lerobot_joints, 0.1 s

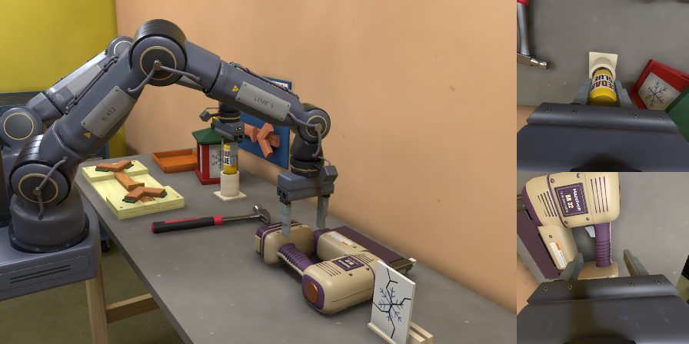R joints 22 36 -1 73 -20 65 -102, 519 -440 993, 0 0 -100, -100 5 0, 76. L joints -12 60 1 53 -22 73 20, 629 104 986, 0 0 -100, -1 100 0, 40. Torso joints 569. Base. Camera -44 -1178 1411, 49 81 -31, 86 -52 1
{"right_j1.pos": 22.3, "right_j2.pos": 36.0, "right_j3.pos": -0.6, "right_j4.pos": 72.8, "right_j5.pos": -20.0, "right_j6.pos": 64.6, "right_j7.pos": -102.2, "right_grip.pos": 69, "left_j1.pos": -11.6, "left_j2.pos": 59.5, "left_j3.pos": 1.4, "left_j4.pos": 53.0, "left_j5.pos": -21.8, "left_j6.pos": 73.3, "left_j7.pos": 20.2, "left_grip.pos": 37, "t1.pos": 569.4, "forward.pos": 0.0, "left.pos": 0.0, "turn_left.pos": 0.0}

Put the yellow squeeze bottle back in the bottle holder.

{"right_j1.pos": 22.3, "right_j2.pos": 36.0, "right_j3.pos": -0.6, "right_j4.pos": 72.7, "right_j5.pos": -20.0, "right_j6.pos": 64.6, "right_j7.pos": -102.2, "right_grip.pos": 69, "left_j1.pos": -11.2, "left_j2.pos": 60.4, "left_j3.pos": 1.2, "left_j4.pos": 54.0, "left_j5.pos": -21.9, "left_j6.pos": 71.2, "left_j7.pos": 20.4, "left_grip.pos": 33, "t1.pos": 569.5, "forward.pos": 0.0, "left.pos": 0.0, "turn_left.pos": 0.0}
